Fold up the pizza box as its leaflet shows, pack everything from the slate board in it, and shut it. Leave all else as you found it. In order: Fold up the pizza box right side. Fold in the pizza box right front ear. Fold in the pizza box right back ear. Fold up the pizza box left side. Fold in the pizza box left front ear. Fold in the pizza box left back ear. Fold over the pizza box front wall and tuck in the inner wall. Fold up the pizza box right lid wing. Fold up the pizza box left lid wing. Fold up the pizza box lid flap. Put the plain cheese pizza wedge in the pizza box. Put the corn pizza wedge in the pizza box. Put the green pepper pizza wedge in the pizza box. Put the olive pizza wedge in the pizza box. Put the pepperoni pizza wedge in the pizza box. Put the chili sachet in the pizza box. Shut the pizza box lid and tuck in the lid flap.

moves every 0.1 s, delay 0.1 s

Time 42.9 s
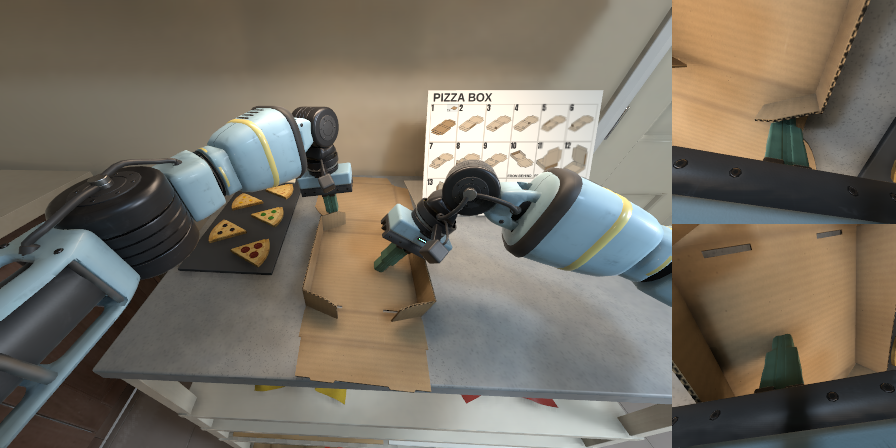C539 R524591329451587505413450507000e613554282 L502588362516599499402516508000e448540301 E503539

L499499478501500510500
L494500479500500506500
L489501482
L488501485499500501500
L491501487
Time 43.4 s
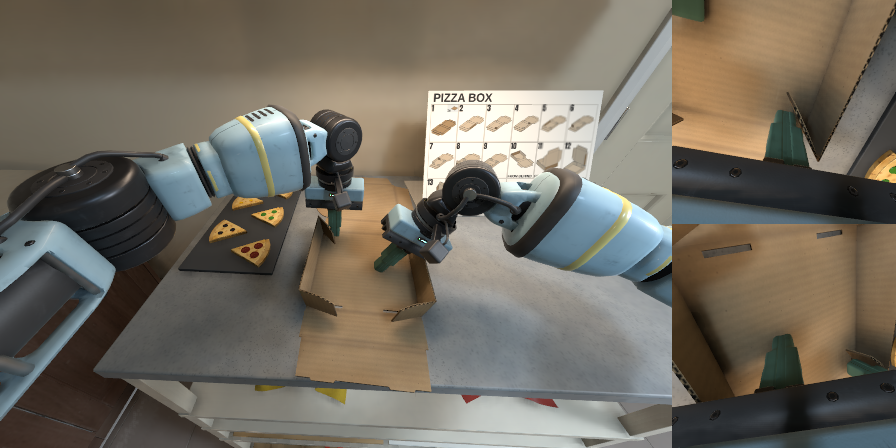C539 R524591329451587505413451507000e613554282 L501587350500600501400500508000e441538301 E503539

L494501489
L497501494
L500500496
L504497486
L506495478e493494499
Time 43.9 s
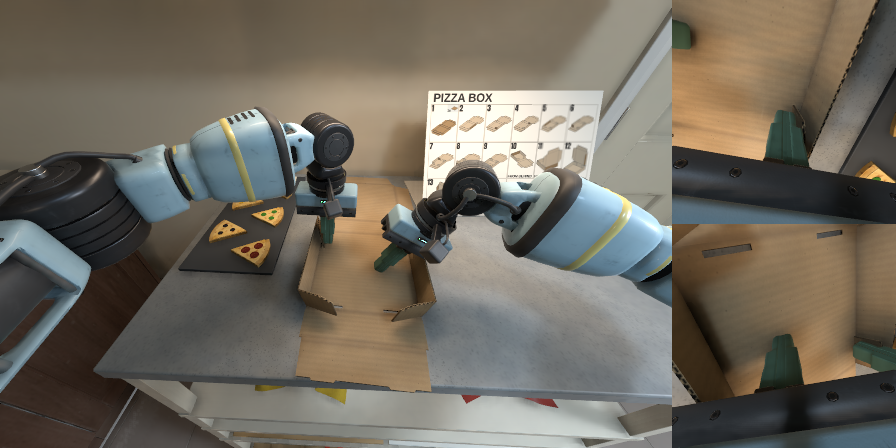C539 R524591329451587505413451507000e613554282 L498587344500600500400500508000e435538301 E503539

L505496484e496493499
L502499495
hold
hold
hold
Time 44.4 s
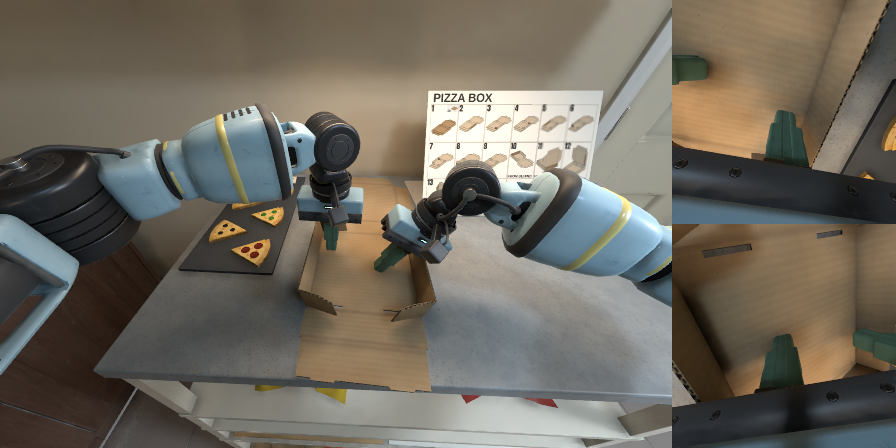C539 R524591329451587505413451507000e613554282 L500585338500600500400500508000e433536301 E503539

hold
hold
hold
hold
R500502501
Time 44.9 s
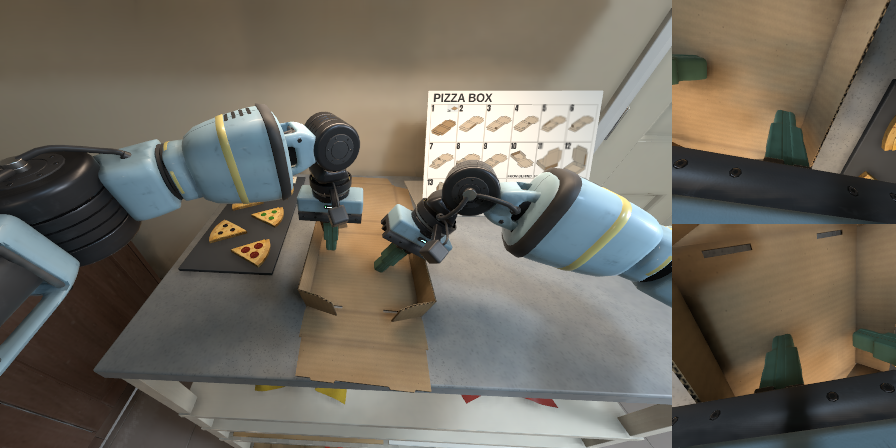C539 R524591329451587505413451507000e613554282 L500585338500600500400500508000e433536301 E503539

R500493501 L501500499500501500500
R500492504 L505495490500508500500
R499494506500500499500 L510489480500515500500
R498497506 L512487475500518500500
R498498506500500499500 L512487474500519500500
